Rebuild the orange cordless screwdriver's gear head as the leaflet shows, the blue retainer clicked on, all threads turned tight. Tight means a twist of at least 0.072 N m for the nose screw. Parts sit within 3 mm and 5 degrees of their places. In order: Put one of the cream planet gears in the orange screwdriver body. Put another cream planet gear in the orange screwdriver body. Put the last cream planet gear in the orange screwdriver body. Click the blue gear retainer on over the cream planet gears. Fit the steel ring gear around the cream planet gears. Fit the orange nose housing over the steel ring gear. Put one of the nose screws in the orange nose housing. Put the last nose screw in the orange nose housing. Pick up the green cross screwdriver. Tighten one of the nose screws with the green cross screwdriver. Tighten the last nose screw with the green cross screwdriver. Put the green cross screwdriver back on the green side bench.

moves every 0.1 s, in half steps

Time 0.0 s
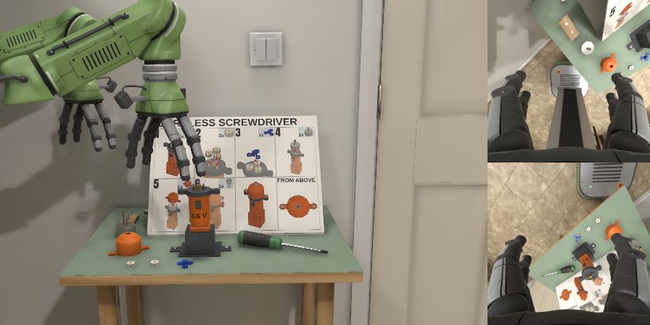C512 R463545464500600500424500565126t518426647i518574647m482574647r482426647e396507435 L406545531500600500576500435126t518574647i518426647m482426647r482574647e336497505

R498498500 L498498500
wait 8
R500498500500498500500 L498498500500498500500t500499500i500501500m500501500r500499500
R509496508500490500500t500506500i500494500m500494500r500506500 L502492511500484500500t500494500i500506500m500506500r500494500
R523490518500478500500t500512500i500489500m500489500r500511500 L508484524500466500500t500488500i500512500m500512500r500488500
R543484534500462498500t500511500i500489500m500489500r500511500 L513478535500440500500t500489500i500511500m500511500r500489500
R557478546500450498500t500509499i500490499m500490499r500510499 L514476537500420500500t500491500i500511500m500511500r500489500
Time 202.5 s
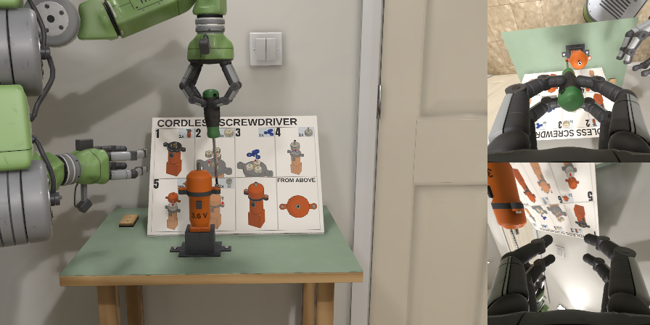C512 R438551506557506582418500557048t518468647i518532647m482532647r482468647e431538384 L482524506500600500402500520011t519516631i518489632m482489631r482510633e411480484

L506502499500610500500i501522485m501517488r501479484
L505502497500610498500i501522485m501518488r501479484
L505502495500610498500i501522485m501518488r501479484
L503502494500608500500i501522485m501518488r501479484e505488497
L503502492502608500500i501522485m501518488r501479484
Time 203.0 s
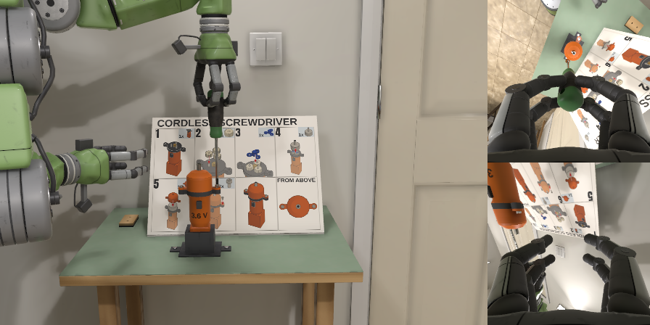C512 R438551506557506582418500557048t518468647i518532647m482532647r482468647e431538384 L484524505500600500462500593011t519516631i518489632m482489631r482510633e412474483

Re498500500 L503502492500610498500i501522485m501518488r501479484e503504496
L500502490500610498500i501522484m501518487r501479483e503508496
L498502489500608500500i501522484m501518487r501479483e501506496
L496500489500608500500i501522485m501518488r501479484e501504496
L496500489500610500500i501522485m501518488r501479484e501506496
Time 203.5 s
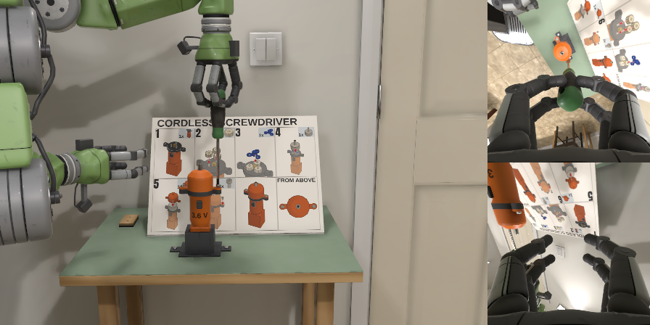C512 R438551506557506582418500557048t518468647i518532647m482532647r482468647e431538384 L485524504500600500555500584011t519515631i518489632m482489631r482510633e412474482

L494500489500610500500i501522484m501518487r501479483e497508495
L491500490500608500500t499487493i501522484m501518487r501479483e496506497
L491502492498608500500i501522484m501518487r501479483e496506499
L489502492498610500500i501522484m501518487r501479483
L489502494498608500500i501522484m501518487r501479483e492502499
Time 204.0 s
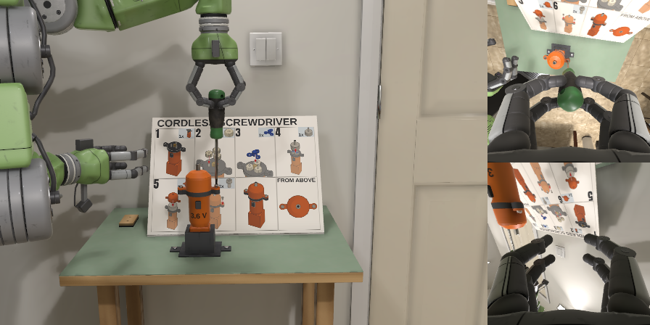C512 R438551506557506582418500557048t518468647i518532647m482532647r482468647e431538384 L484524502500600501600500501011t519516631i518489632m482488631r482510633e410475481

L488502496498608500500i501522485m501518487r501479484e492506499
L488502498498608500500i501522485m501518487r501479484e494508501
L488502500500608500500i501522485m501518487r501479484e494506501
L488502500500602502500i501522485m501518487r501479483e494504501
L490502500500566502500i501522485m501518487r501479483
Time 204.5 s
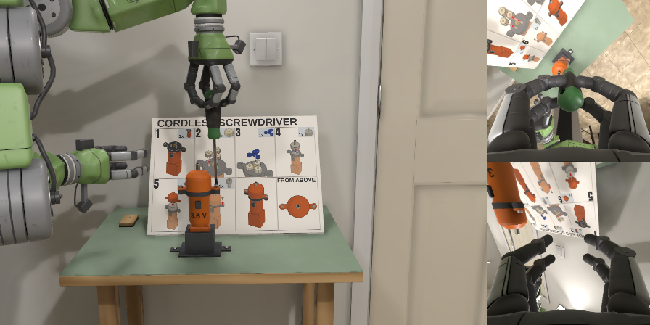C512 R438551506557506582418500557048t518468647i518532647m482532647r482468647e431538384 L482524502501600501559500419011t519516631i518489632m482488631r482510633e408476481

L492502499498526502500i501522485m501518487r501479483
Li501522485m501518487r501479483
Li501522485m501518487r501479483
L496500499500498502500i501522485m501518487r501479483
L496498497500490502500i501522485m501518487r501479483
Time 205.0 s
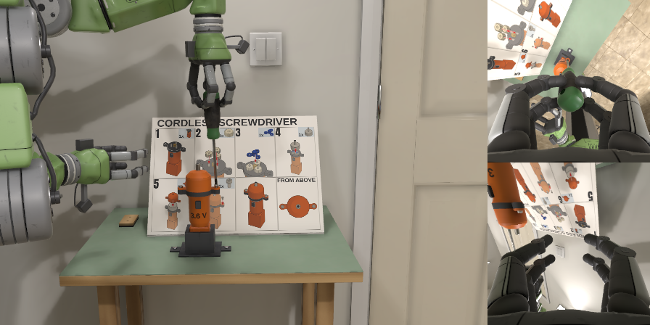C512 R438551506557506582418500557048t518468647i518532647m482532647r482468647e431538384 L482524502501600500549500413011t519516631i518489632m482488632r482510633e408476481

L496494497498474502500i501522485m501518487r501479483
L501494496498440500500i501522485m501518487r501479483
L503496496500408500500i501522485m501518487r501479483
L505496497500394502500i501522485m501518487r501479483
L504496499498390502500i501521485m501518487r501479483
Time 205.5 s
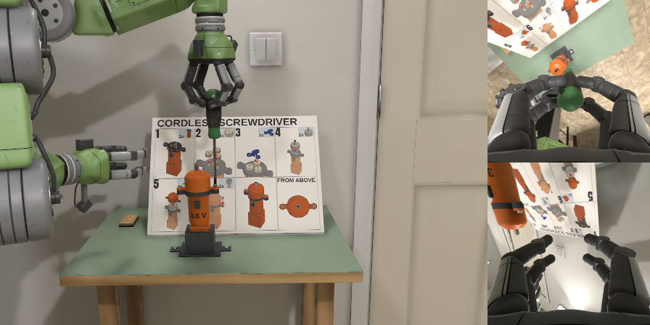C512 R438551506557506582418500557048t518468647i518532647m482532647r482468647e431538384 L483523501500600500589500455011t519516631i518489632m482488631r482510633e410478481

L504496501498390500500i501522485m501518487r501479483
L504498503500388500500i501521485m501518487r501479483
L504498503500390502500i501521485m501518487r501479483
L501498504500390502500i501522485m501518487r501479483
L501496506500390500500i501522485m501518487r501479484
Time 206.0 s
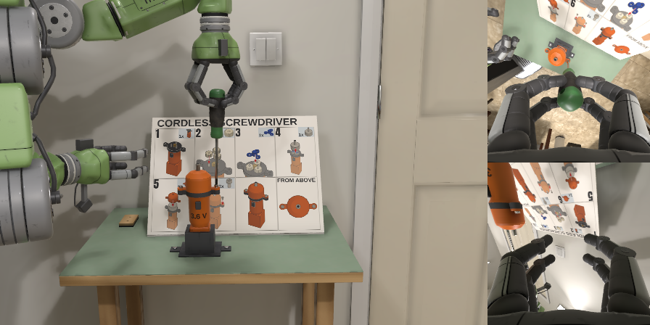C512 R438551506557506582418500557048t518468647i518532647m482532647r482468647e431538384 L484524502499600500587501550011t519516631i518489632m482488631r482510633e413482482

L499496506500390500500i501522485m501518487r501479484
L497498508500388500500i501522485m501518487r501479484
L497498508500388500500i501522485m501518487r501479484
L495498507500390500500i501521485m501518487r501479484
Re500502500 L495498505500390500500i501522485m501518487r501479484e497500504
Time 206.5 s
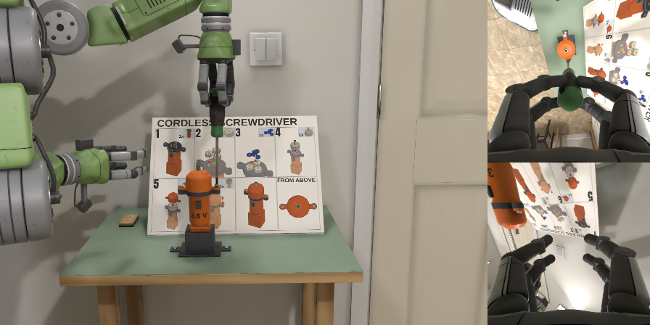C512 R438551506557506582418500557048t518468647i518532647m482532647r482468647e431538384 L485523504499600500505500600011t518516631i518489632m482488631r482510633e415485484

L493498505498390498500i501522485m501518487r501479484e495498503
Re500502502 L491498505498390498500i501522485m501518487r501479484e491496503
L489498504500388500500i501522485m501518487r501479484e493498503
Re500502502 L488500502500390500500i501522485m501518487r501479484e494496501
L489498502500390500500i501522485m501518487r501479484e492498501
